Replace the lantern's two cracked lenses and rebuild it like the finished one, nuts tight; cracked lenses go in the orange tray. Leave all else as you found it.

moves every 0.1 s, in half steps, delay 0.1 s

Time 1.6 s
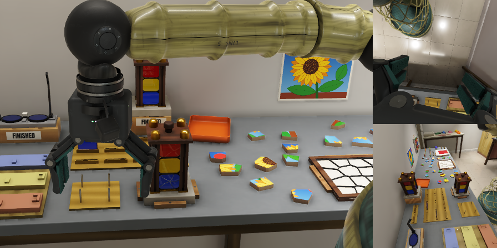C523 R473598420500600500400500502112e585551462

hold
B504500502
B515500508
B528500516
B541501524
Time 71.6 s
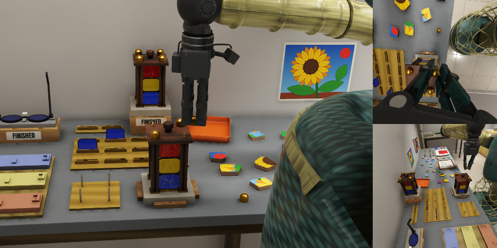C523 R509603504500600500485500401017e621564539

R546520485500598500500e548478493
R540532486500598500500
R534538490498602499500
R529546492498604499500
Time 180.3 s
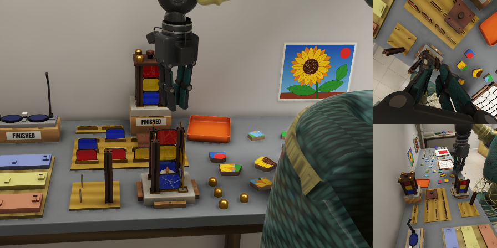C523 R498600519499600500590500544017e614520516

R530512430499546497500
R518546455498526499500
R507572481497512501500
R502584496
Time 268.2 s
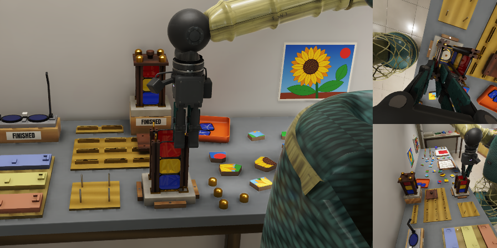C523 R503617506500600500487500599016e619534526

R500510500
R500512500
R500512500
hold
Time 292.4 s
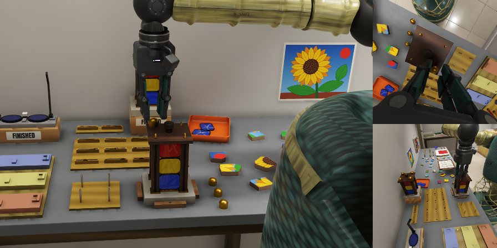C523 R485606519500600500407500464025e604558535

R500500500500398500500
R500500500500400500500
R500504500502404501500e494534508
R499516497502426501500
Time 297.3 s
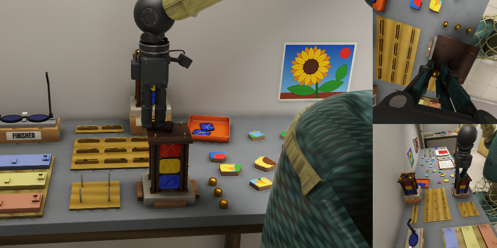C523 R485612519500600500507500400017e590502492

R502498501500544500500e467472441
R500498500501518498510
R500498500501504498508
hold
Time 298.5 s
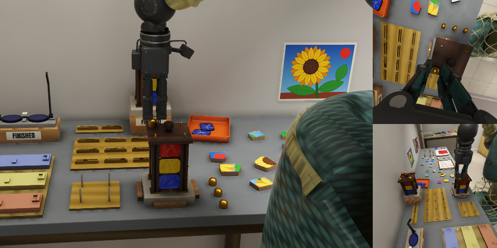C523 R485606519500600500519500402025e589498487

R500500500500394500500
R501500498500394500500
R498500499500394500500
R498502499498392499500
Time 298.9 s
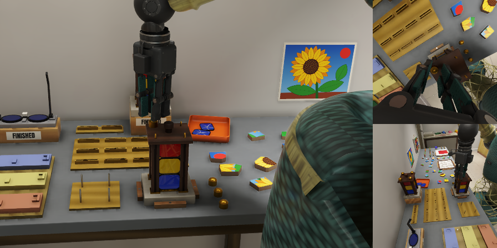C523 R485606519500600501584500445025e597508501

R498502499498392499500
R498500499499394502500
R499500497499394502500
R501500498500392500500
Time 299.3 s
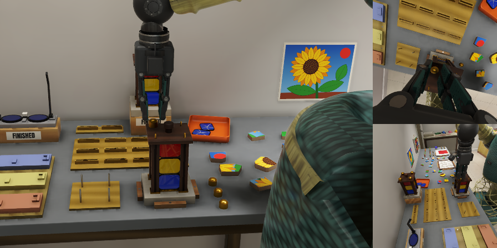C523 R485606519500600500597500522025e601520514

R500502500500392500500
R498502499500394500500
R501500498500394500500
R501500498500394500500
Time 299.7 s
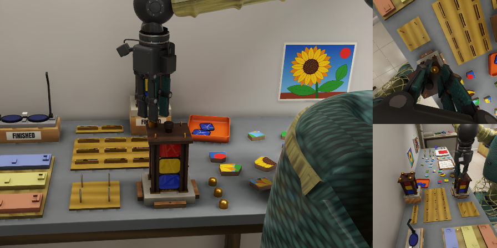C523 R485606519500600500551500586025e604531522

R498500499500394500500
R498500499500392500500
R498500499500392500500
R501500498500394500500
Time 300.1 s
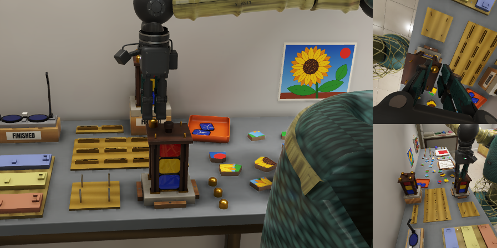C523 R485606519500600500473500596025e605542528

R500500500500394500500
R500500500500392500500
R498500499500394500500
R498500499500394500500
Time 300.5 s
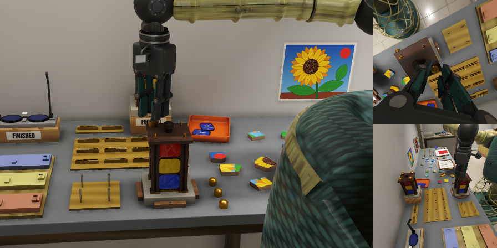C523 R485606519500600500412500547025e605551533

R501502498500394500500
R501500498500392500500
R500500500500392500500
R498500499500394500500
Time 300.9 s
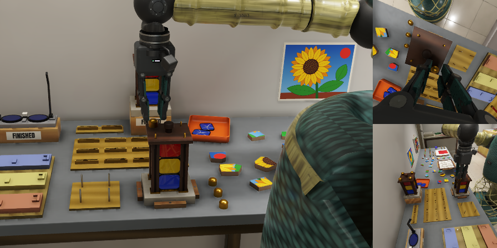C523 R485606519500600500405500469025e604559535

R498500499500398500500
R500500500502398501500
R500500500502400501500
R499512497500420500500e492532507
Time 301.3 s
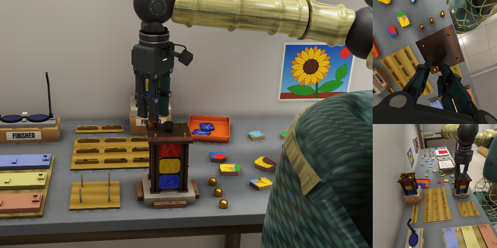C523 R485606519500600500454500411025e603565537

R499528497500446500500e498534508
R500528500500472500500e497526505
R500518500500490500500e501512503
Re502502501
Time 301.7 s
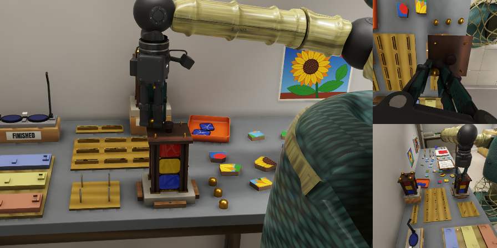C523 R485611520500600500487500401025e602572539

R501502498
hold
R500500500
R498498499500500500483
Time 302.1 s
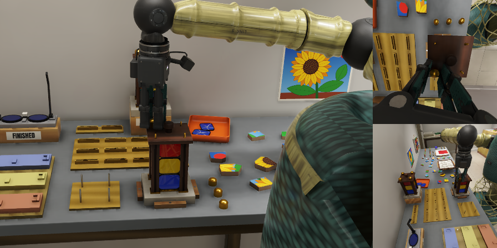C523 R485612519500600500487500401025e603572539

hold
R500500500
hold
R501500498500504500500
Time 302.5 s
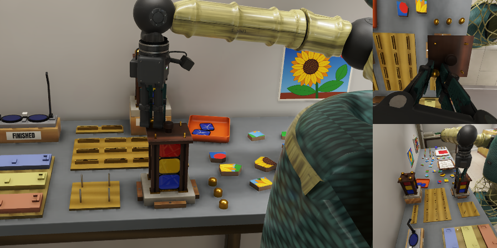C523 R485612519500600500487500401017e603572539

R501500498500534500500
R501500498501574498500
R501500498501598498500
R501500498500602500500e503478495
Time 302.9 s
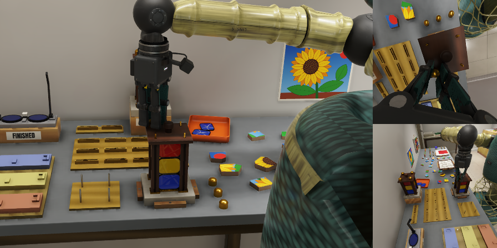C523 R485612519500600500453500412017e603569538

R501500498500602500500
R501500498498602499500
R501500498498604499500
R501500498500606500500
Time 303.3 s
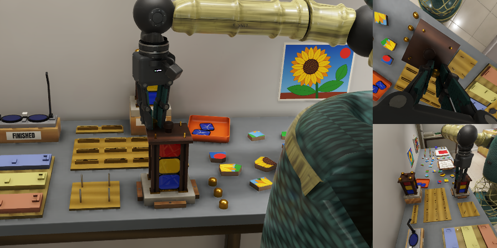C523 R485612519500600500405500470017e604564537

R501500498501606498500
R501500498499606497500e501468489
R501500498498606499500
R501500498500608500500
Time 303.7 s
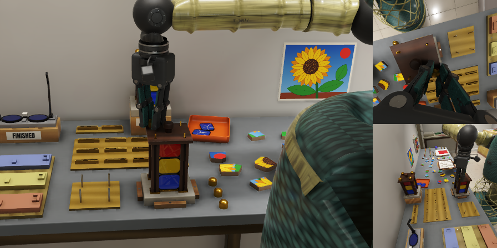C523 R485612519500600500412500547017e604556534

R501500498501608498500
R501500498501606498500
R501500498500606500500
R501500498500608500500e498460481
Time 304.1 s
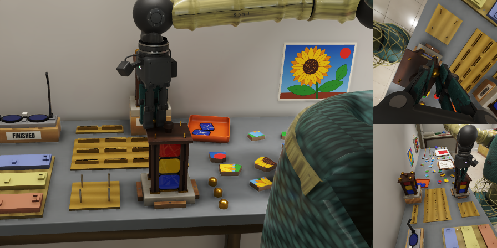C523 R485612519500600500473500596017e604547531

R501500498500608500500
R501500498498608499500
R501500498498608499500
R501500498501606498500
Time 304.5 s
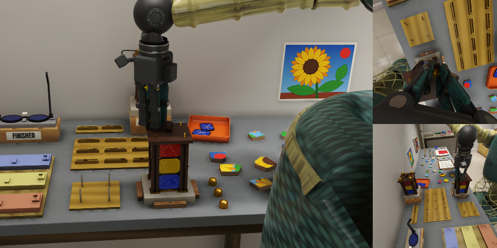C523 R485612519499600500551501586017e604538527

R501500498501606498500
R501500498501608498500
R501500498501606498500
R501500498501606498500
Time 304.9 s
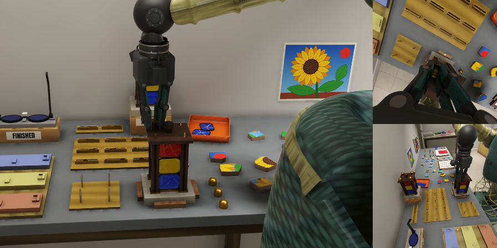C523 R485612519499600500597501523017e602527519

R501500498499608497500
R501500498499608497500
R501500498501606498500
R501500498501606498500
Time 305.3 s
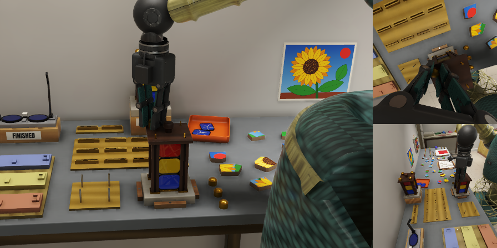C523 R485612519500600500584500445017e599516510

R501500498501606498500
R501500498501608498500
R503500499501592498500
R503500499501564498500
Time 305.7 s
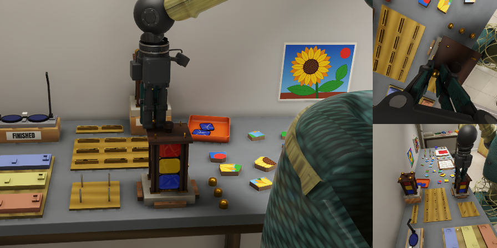C523 R485612519499600500520500402017e593506497

R503500499501546498500
R501500498501540498500e464468442
R502498501501530498500e460466431
R500498500501514498500
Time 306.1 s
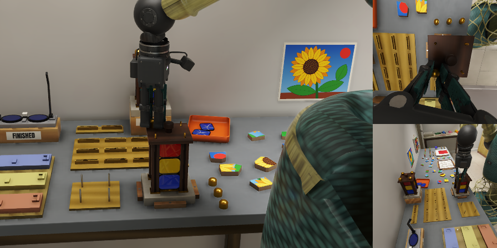C523 R485612519500600500485500401017e587499488

hold
R502498501500500500500
hold
hold
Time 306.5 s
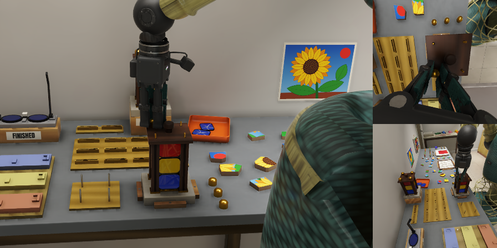C523 R485612519500600500481500402017e584497483

hold
hold
R501498498500500500510
R501498498500500500508
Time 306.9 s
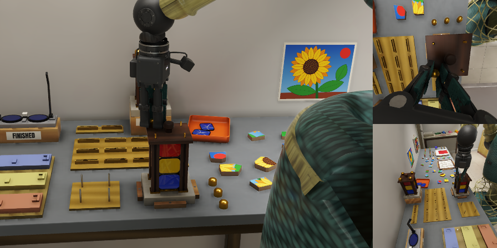C523 R485612519500600500481500402017e584497483

hold
hold
R500498500500496500500
R500480500500484500500
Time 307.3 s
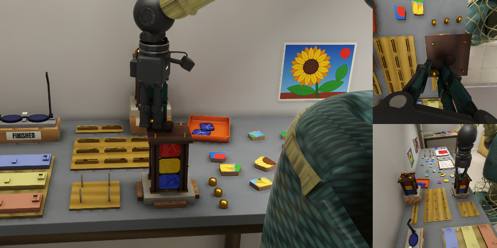C523 R485612519500600500482500402025e584497483

R499464502500466500500
R499472502500438500500
R502492501500414500500
R500502500500404500500e531534560
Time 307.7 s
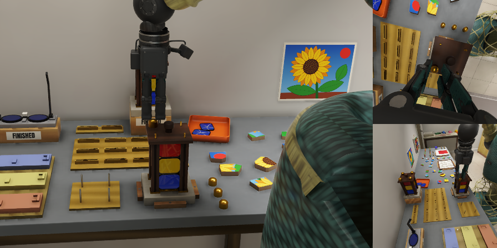C523 R485606519500600500517500401025e589498487

R498500499500404500500
R499498497500402500500
R500500500500402500500
R499502502500404500500
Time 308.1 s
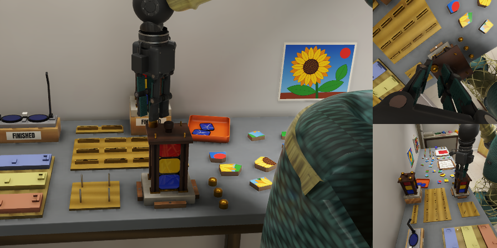C523 R485606519500600500579500438025e596507500

R498502499498404499500
R499500497498402499500
R501500498499402502500
R501500498499404502500
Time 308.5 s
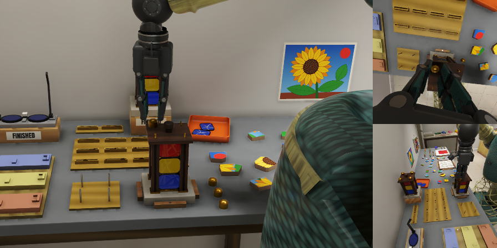C523 R485606519500600500600500507025e600517511

R500500500500404500500
R498502499500404500500
R498504499500408500500
R500516500500428500500
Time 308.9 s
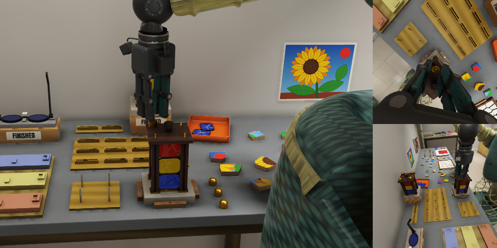C523 R485606519500600500570500571025e603528520

R500528500500452500500
R499526497500476500500
R501516498500492500500
R501506498
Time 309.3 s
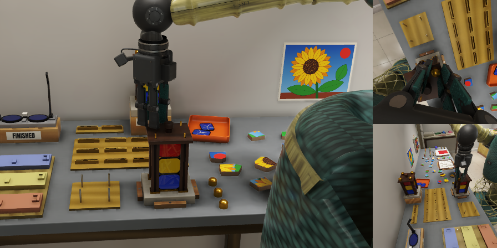C523 R485611519500600500545500589025e603535524

hold
hold
R500500500
R501498503500500500483
hold
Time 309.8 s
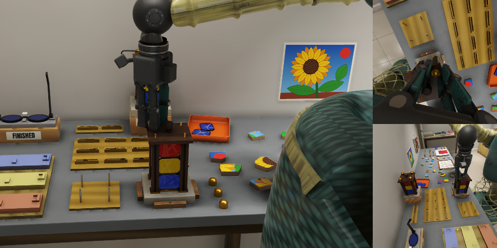C523 R485612519500600500545500589025e603535525

hold
hold
R500500500500506500500
R500500500500530500500
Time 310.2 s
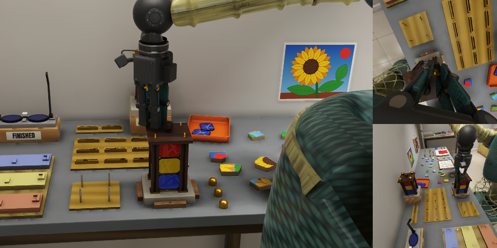C523 R485612519500600500545500589017e603535525

R500500500500558500500
R500500500500570500500
R500500500500572500500
R500500500501572498500
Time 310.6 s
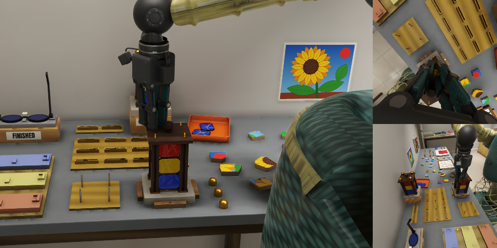C523 R485612519500600500573500568017e603531522

R500500500501572498500
R502500501501572498500
R502500501500572500500
R502498501500572500500
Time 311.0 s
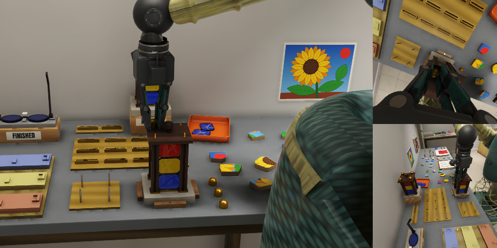C523 R485612519500600500598500520017e601523516

R500498500501572498500
R500498500501572498500
R500498500500568500500
R500498500500552500500
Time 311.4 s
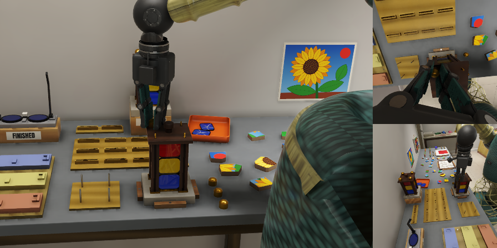C523 R485612519500600500594500467017e598516509

R500498500500536500500
R500498500501528498500
R500500500500490500500
hold
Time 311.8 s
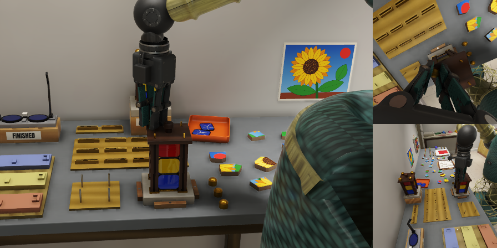C523 R485612519500600500581500441017e596512505

hold
hold
hold
R500500500500514500500
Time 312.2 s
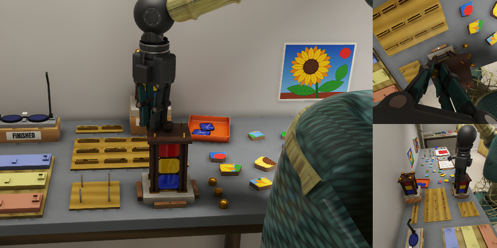C523 R485612519500600499585500448017e597513507

R500500500500524500500
R500500500500520500500
hold
hold
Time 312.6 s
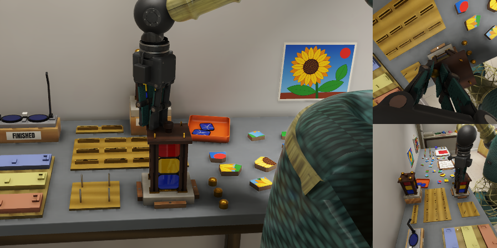C523 R485612519500600499579500439017e596511505

R500500500500502500510
R500500500500502500507
hold
hold
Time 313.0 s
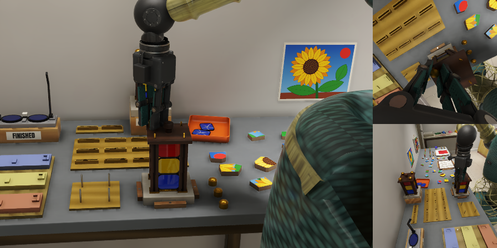C523 R485612519500600499579500439025e596511505

R499496497
R499476497
R504454497500498500508
R522446491500484500500
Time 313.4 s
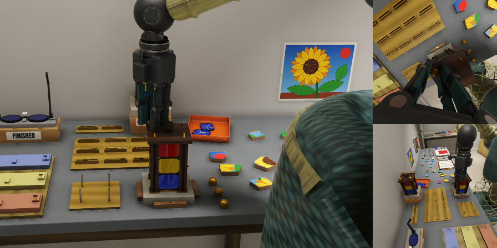C523 R485610519500600499579500438024e597511504

R544450479500464500500
R563464471500436500500
R576478464500410500500
R580492459500398500500
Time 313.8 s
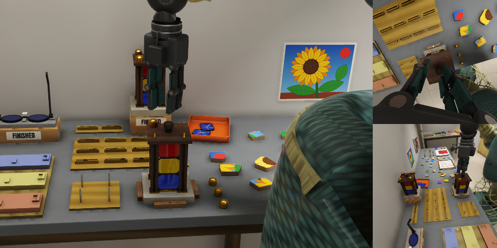C523 R493600515500600500592500462032e608508505

R582500460498396499500
R579514461498398499500
R574530463498398499500
R562550468500398500500
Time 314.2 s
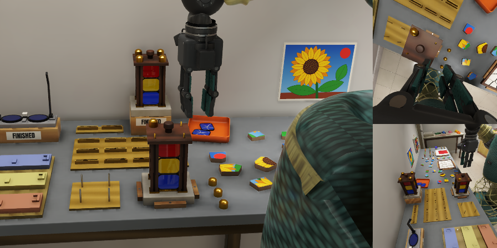C523 R511600506499600500593500537032e628516514

R552566472500396500500
R539580479499396497500
R527586486498400499500
R517592488498404499500e502590550
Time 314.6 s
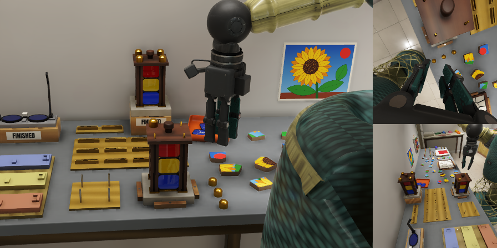C523 R523613501500600501541500591032e638531524

R512594493500416500500e497584543
R506592496500448500500e490568533
R502586496500478500500
R499568497
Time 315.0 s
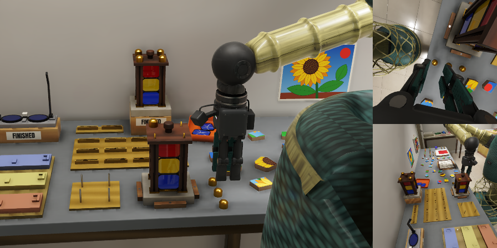C523 R526633499500600500483500599032e637548533

R498544499
R500520500
hold
hold
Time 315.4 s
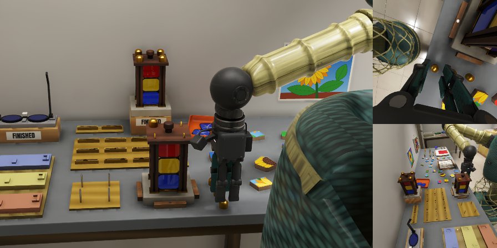C523 R525644499500600500481500598032e635553535

hold
R500514500
R500526500
R500528500
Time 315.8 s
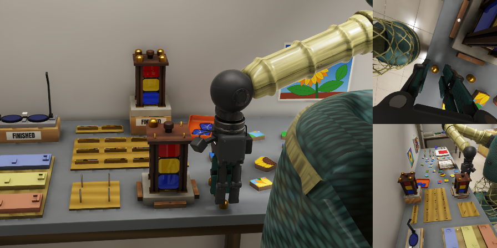C523 R525646499500600500481500598032e635554535

R500522500
R500512500
R500504500
hold
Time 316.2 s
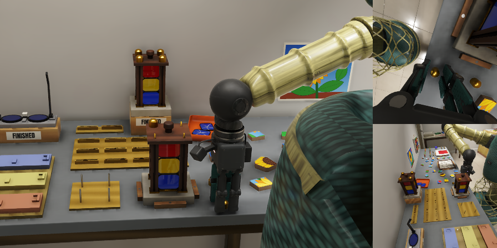C523 R525650499500600500481500598032e634556536

R500500500500500500476
hold
hold
hold
hold
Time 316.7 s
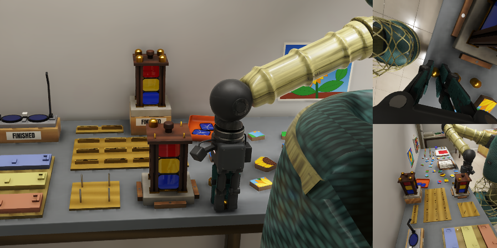C523 R526650499500600500481500598017e634556536

hold
R500474500
R500448500500494500500
R498430499500468500500e517484493
